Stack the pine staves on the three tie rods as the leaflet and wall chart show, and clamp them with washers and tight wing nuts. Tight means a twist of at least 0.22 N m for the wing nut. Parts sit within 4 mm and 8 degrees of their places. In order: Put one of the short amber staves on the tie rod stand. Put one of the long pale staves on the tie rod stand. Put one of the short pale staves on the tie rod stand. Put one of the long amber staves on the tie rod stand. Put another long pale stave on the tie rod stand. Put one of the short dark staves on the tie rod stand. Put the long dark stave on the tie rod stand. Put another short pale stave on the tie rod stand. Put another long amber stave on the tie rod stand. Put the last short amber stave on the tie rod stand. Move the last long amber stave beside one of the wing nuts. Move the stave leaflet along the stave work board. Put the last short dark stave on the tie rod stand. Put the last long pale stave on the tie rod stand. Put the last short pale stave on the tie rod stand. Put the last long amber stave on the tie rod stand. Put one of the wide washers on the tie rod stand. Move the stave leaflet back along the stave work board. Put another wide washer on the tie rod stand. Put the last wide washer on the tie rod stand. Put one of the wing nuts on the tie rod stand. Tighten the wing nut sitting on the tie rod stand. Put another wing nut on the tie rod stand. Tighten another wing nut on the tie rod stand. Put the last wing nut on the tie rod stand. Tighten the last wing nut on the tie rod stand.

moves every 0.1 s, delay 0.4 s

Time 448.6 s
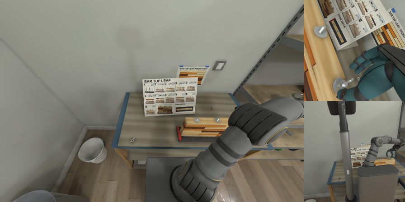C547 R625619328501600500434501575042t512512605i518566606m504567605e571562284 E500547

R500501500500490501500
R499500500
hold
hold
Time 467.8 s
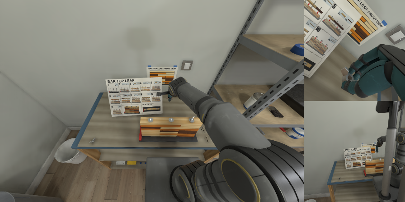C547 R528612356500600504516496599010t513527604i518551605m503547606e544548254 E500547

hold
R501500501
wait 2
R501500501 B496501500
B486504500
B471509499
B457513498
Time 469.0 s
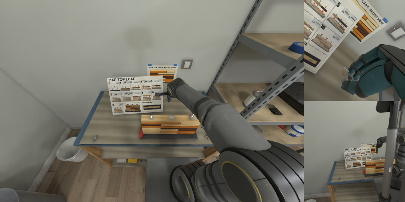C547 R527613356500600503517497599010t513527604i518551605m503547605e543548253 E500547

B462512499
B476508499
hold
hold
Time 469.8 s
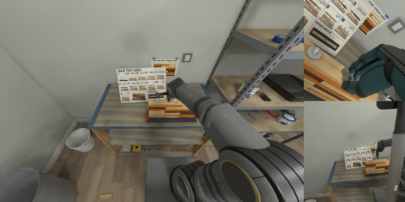C547 R528613357500600504517496599010t513527604i518551605m503547605e544548255 E500547

hold
R494503505500502500500
R486506510501505500500
R476509516502509500500
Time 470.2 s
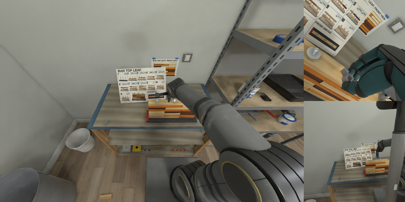C547 R528613356500600504517497599010t512527605i518551605m503547606e544548254 E500547

R471510519503512500500
R471509519503512499500
R475508516502510499500
R484505511
R492502505
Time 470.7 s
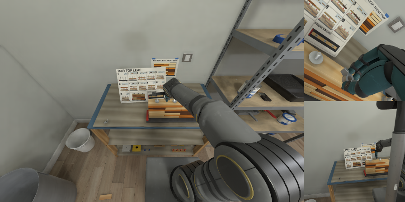C547 R524614358500600504521496598010t512527605i518551605m503547606e542548258 E500547

hold
hold
hold
hold
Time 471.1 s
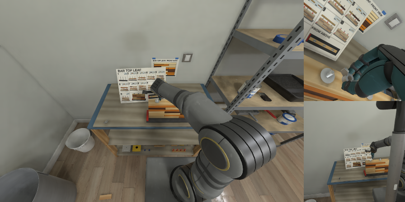C547 R515617364502600506533493594010t512527605i518551605m503547605e538549266 E500547

R496501504500500501500
R492503506499500501500t501506499m500499500
R490506508
R492507507499500501500
R495507504
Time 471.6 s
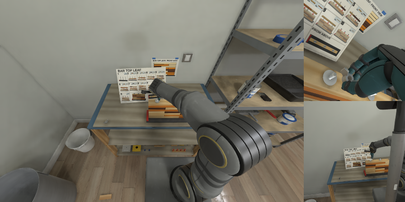C547 R514617364502600507533493594010t512527605i518551605m503547605e538549267 E500547

R498505502
R500505501
R501504500
R501504500
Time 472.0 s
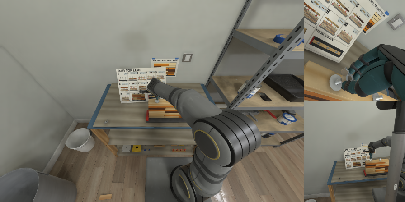C547 R511619366501600506533495594010t513527605i518551605m503548606e537549270 E500547

R501504500
hold
hold
hold
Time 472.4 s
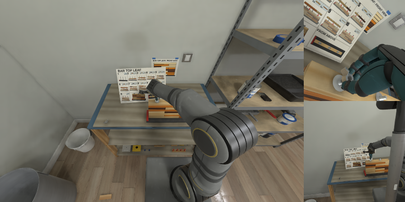C547 R511621366500600506533495594010t513527605i518551605m503548606e536550271 E500547

hold
hold
R501502501
R501505501
R501507500
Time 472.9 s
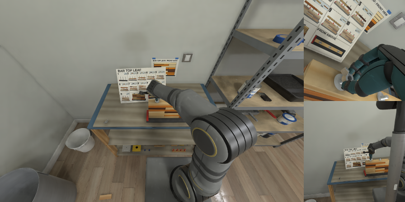C547 R511622366500600506533495594010t513527605i518551605m503548606e536550271 E500547

R501506500
hold
hold
hold
Rt500504499
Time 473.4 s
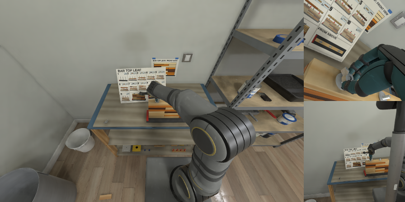C547 R511623366500600506533495594010t513527605i518551605m503548606e536550272 E500547

Rt500501500i500499500
Rt500499500i500501500m500501500
Rt500499500i500501500m500502500
Rt500498500i500502500m500503500
Rt500497500i500503500m500503500
Rt500495500i500506500m500507500
Rt500490500i500510500m500513500
Rt500488500i500512500m500513500
Rt500491499m500511499
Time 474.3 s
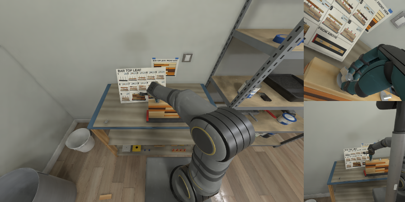C547 R511624366500600506533495594013t513525605i518553606m503549606e536550272 E500547

hold
Ri500501500
hold
hold
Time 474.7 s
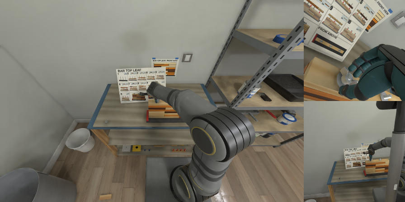C547 R511624366500600506533495594033t513517605i518562606m503561606e536550272 E500547

R500499501499500500500
R498497502498500500500
R496496504496500501500
R494495504496500501500
R495495504496500501500
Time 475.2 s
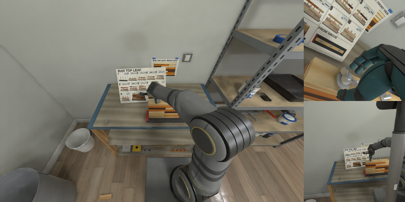C547 R511624366500600506533495594043t513512604i518567606m503567605e536550272 E500547

R497496506
R500498508
R499500512499497500500
R496500515500494500500
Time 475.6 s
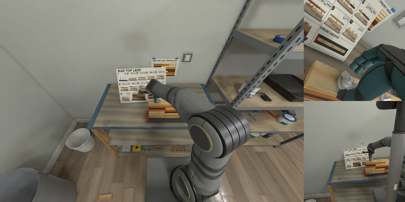C547 R509623367500600502533498594043t513512604i518567606m503567605e535550273 E500547

R495500518500491500500
R497500518500490500500
R502500518500489500500
R506500516500489500500
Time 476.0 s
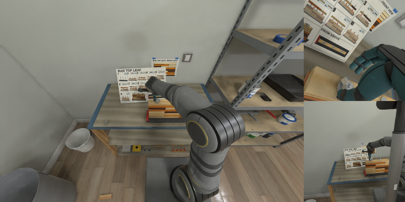C547 R508622370500600500531500595043t513512604i518567606m503567605e534551277 E500547

R511500513500489500500t500503500
R514500509500490500500
R516500503500490500500t500505500
R516500498501490500500t499506500
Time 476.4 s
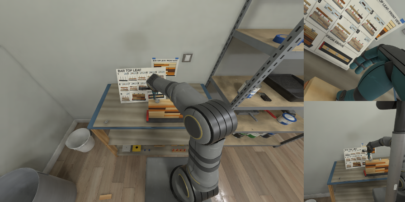C547 R507622375500600499521501598045t512509604i518567606m503567605e534552280 E500547

R514500493501490501500
R512500489500489501500t496504500
R507500485500489500500t495501500
R503500483500489500500
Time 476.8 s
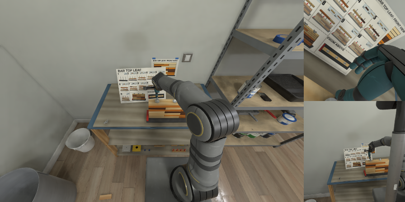C547 R512622378500600500508500600043t516511604i518567606m503567605e537552280 E500547

R497500483500490500500t495496500
R492500483500490500500t496494500
R487501487499490500500t498493501
R483501490499489500500t500492501
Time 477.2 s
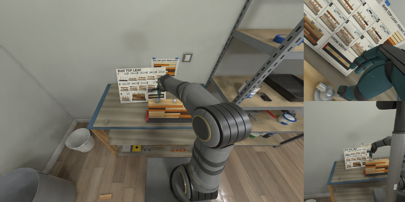C547 R514622374500600500495500600036t513518604i518567606m503567605e539551276 E500547

R480500496499489500500t502493501
R480500501500490500500t504494500
R482500507500490500500t505496500
R485500511500490500500t506498500
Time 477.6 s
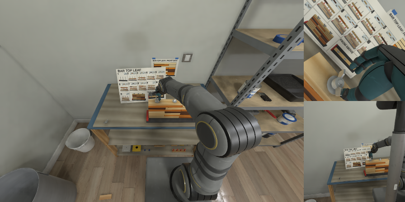C547 R510622369500600500484500599040t508514604i518567606m503567605e539550273 E500547

R490500515500490501500t506501500
R495500517500490501500t505504500
R501500517500490501500t504506500
R505500515500489500500t503507500
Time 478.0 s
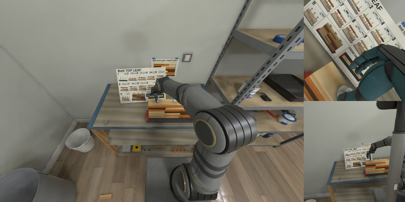C547 R505622370500600500473500596047t509507604i518567606m503567605e539550275 E500547

R510500512500489500500t501508500
R513500508501490500500t499508500
R516500504501490500500t497508500
R517500499500490500500t496506500
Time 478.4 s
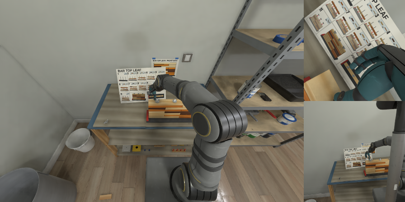C547 R503622375500600499461501592048t516507605i518567606m503567605e540553282 E500547

R516500493500489500500t495504499
R513500488500489500500t494501499
R509500484500489500500t494498500
R504501482500490500500t495495500
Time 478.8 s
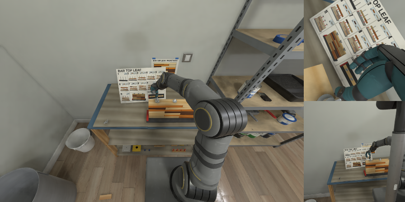C547 R507622377500600500450500587039t517515605i518567606m503567605e543553283 E500547

R498501481499490500500t496493501
R494501482499490500500t498491501
R488501485499489500500t500490501
R485500488500489501500t502491501
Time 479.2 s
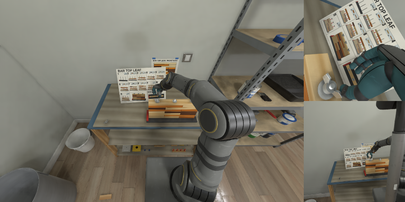C547 R510622373500600500440500580034t512520604i518567606m503567605e544552280 E500547

R483500494500489501500t504493500
R483500499500491500500t506496500
R488500502500494500500t507499500
R493500502500497500500t507502500
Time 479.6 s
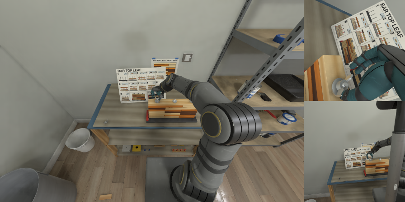C547 R508623368500600500431500573041t508513604i518567606m503567605e544552278 E500547

Rt506505500
Rt504507500
Rt503507500
Rt502508500
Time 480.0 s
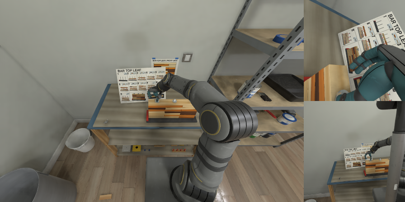C547 R503623367500600500425500566049t511505604i518567606m503567605e544552280 E500547

Rt502507500
Rt501507500
Rt501507500
Rt500506500
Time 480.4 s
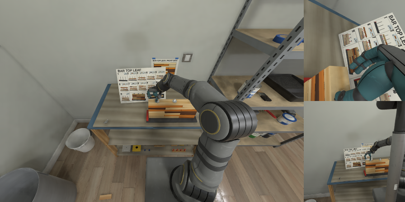C547 R502623367500600500424500565046t514508604i518567606m503567605e544552281 E500547

R500499501
R497499504500497500500t499505500
R493500507500494500500t499504500
R491500511500491500500
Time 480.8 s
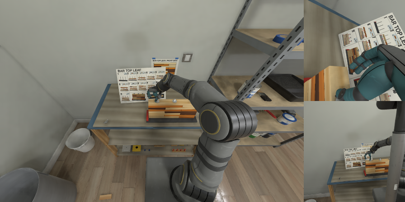C547 R502623367500600500424500565042t515512605i518567606m503567605e544552281 E500547

R493500513500490500500t499504500
R498500515500489500500t498503500
R503500514500489500500
R509500512500490500500
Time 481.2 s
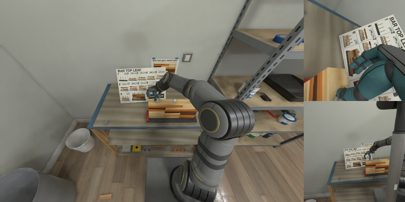C547 R501623369500600500421500561041t514513605i518567606m503567605e545554284 E500547

R514500509500490500500t497501499
R516500504500490500500t496500499
R517500499500489501500t496498499
R516500493500489500500t496496500
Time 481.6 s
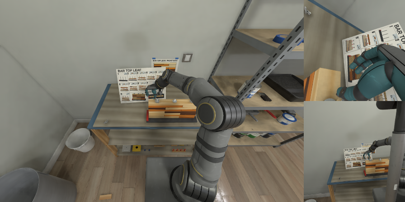C547 R500623373500600500415500552040t515515605i518567606m503567605e546556289 E500547

R515501489500489500500t497495500
R511501485500490500500t498494500
R507501482500490500500t499493500
R501500480499490500500t500493501
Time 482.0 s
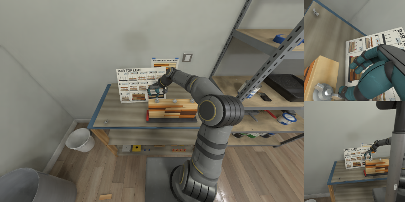C547 R505623374500600500409500540037t512517604i518567606m503567605e550558292 E500547

R496500480499489500500t501493501
R491500483499490500500t503495501
R487500487500490500500
R484499492500490500500t505499500
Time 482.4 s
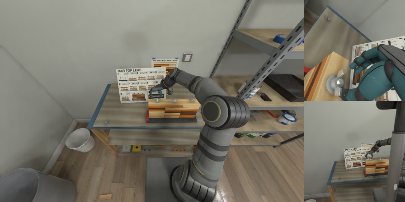C547 R508623369500600500405500531040t509514604i518567606m503567605e551557290 E500547

R483500496500490500500t506501500
R483499501500490501500t506503500
R484500506500489501500t505506500
R488499511500489500500t504508500
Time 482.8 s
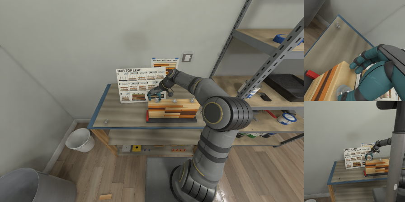C547 R505623364500600500402500519047t509507604i518567606m503567605e551557289 E500547

R492500514500489500500t502509500
R499500515500490500500t499510500
R504500515500490500500t497509500
R510500513500490500500t495506500
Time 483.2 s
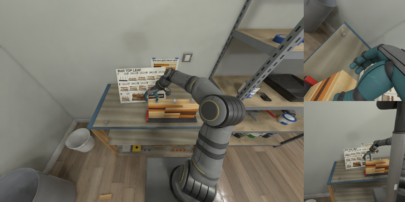C547 R499623365500600500400500505049t516506604i518567606m503567605e550560294 E500547

R514501511500490500500t494503500
R517501506500490500500t494500500
R519501501500490500500t494497500
R518500495500490500500t495495500
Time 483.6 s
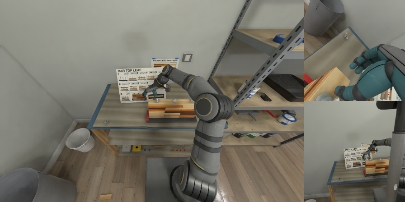C547 R499623368500600500400500495039t518515604i518567606m503567605e550564299 E500547

R517500490500490500500t497493500
R513500485500489500500t499492500
R509500482500489500500t501492500
R503500480500489500500t502493500
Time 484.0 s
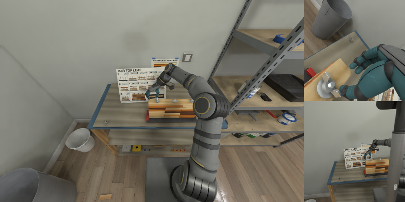C547 R504623370500600500401500483035t512519604i518567606m503567605e551567303 E500547

R498500481500490500500t503494500
R494500483500490500500t505496500
R490499485499490500500t506499501
R486499490499490500500t506502501
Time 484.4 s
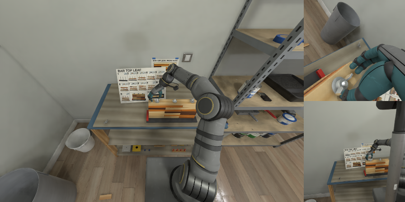C547 R508623365500600500404500471041t508513604i518567606m503567605e553566302 E500547

R484500495499490500500t506504501
R484500501500490500500t505507501
R485500505500490501500t503510500
R489500510500489501500t500513500
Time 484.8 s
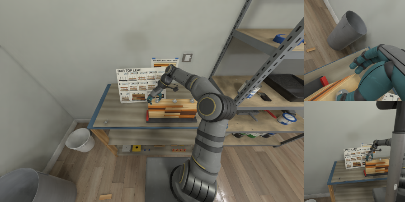C547 R505623360500600500409500459050t511504604i518567606m503567605e552565300 E500547

R493500513500489501500t497515500
R495500512t493516500
Rt488515499
Rt483514499
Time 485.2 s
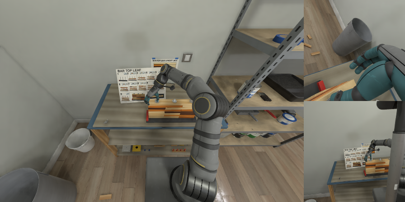C547 R501623360501600500414500450052t520502604i518567606m503567605e550567303 E500547

Rt480512499
Rt483509499
Rt481509499
Rt480508498
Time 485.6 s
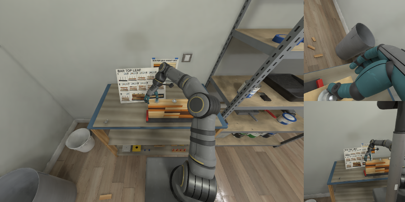C547 R501623363501600500418500443042t525513604i518567606m503567605e548572308 E500547

Rt479508498
Rt478508498
hold
Rt477508497
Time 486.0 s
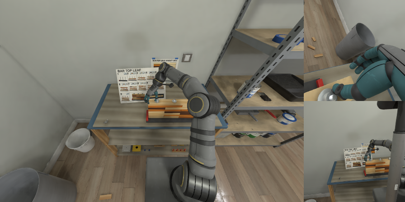C547 R501623363501600500418500443041t523514604i518567606m503567605e548572308 E500547

Rt475507497
R497500499t474507496
R501499490t473507496
R502495488
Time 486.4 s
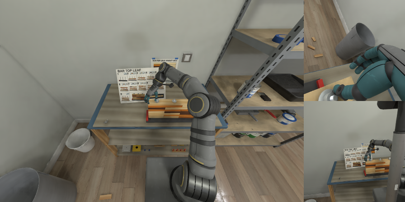C547 R501623363501600499417500444041t521514605i518567606m503567605e548572308 E500547

R502490492t478507495
R511488506500511500500t485502496
R525491519500531500500t500496500
R529495522500550500500t515493504
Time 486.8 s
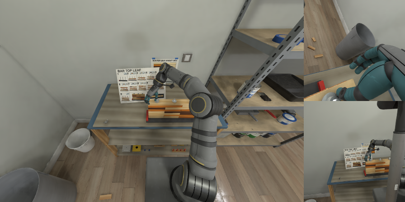C547 R502623360500600500417500444039t511515604i518567606m503567605e549570307 E500547

R520498516500560500500t518493504
R507499507500564500500
R500500503500564500500t506498501
R498500502501565500500
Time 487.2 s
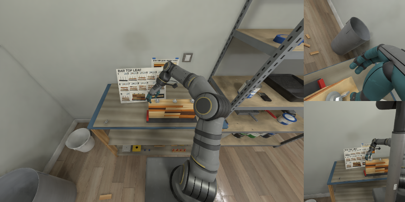C547 R508620363500600500405500467037t499517602i518567606m503567605e553565300 E500547

R499500502501564500500t501499500
R499499502501562500500
R499499502501557500500
R499499503500554500500
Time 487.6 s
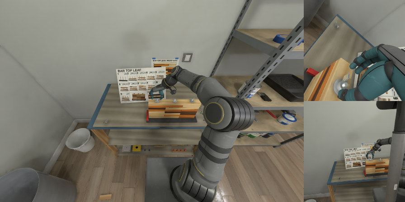C547 R509620365500600499408501539042t512512604i518567606m503567605e549554284 E500547

R498499503500551500500
R498499503501550500500
R499498503502541499500
R500498503502526499500
